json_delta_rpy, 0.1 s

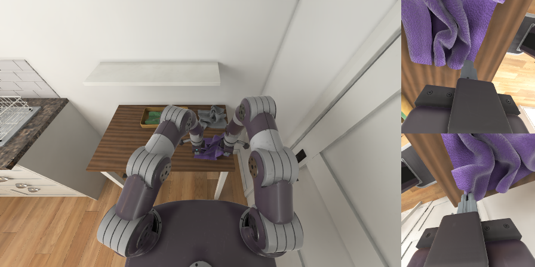R 467 -157 74, 1 0 -100, 98 -20 1, 4. L 488 22 46, 0 0 -100, -100 3 0, 0. Base. Head 0 52. Camera 19 -1 844, 61 0 -79, 0 -100 0

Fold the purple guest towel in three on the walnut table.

{"right": {"grip": 0.02}, "left": {"position": {"x": -1.9, "y": -1.2, "z": -2.6}, "rotation": {"roll": 0.0, "pitch": -0.8, "yaw": -1.7}}}
